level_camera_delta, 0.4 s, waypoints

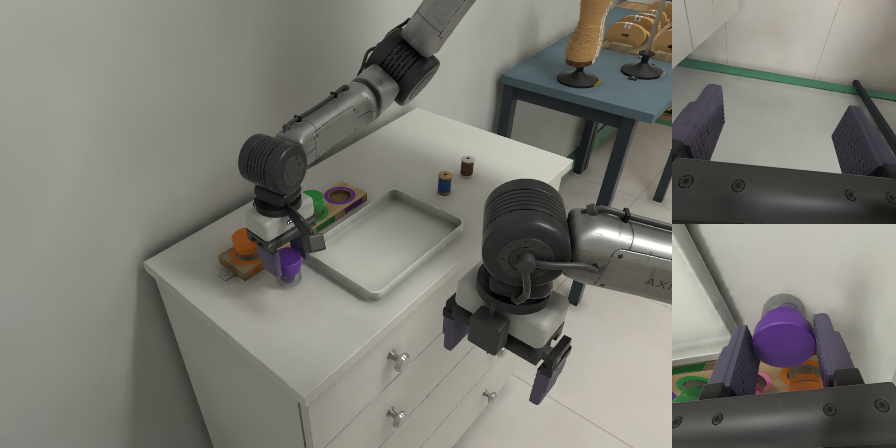R -108 560 652, 0 100 0, -72 0 -70, 48. L 152 476 375, 0 100 0, 72 0 -69, 94. Base. Camera 618, -3 61 79, 100 5 0

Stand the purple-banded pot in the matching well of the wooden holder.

R510447529500501500490 L500500500 B499500500
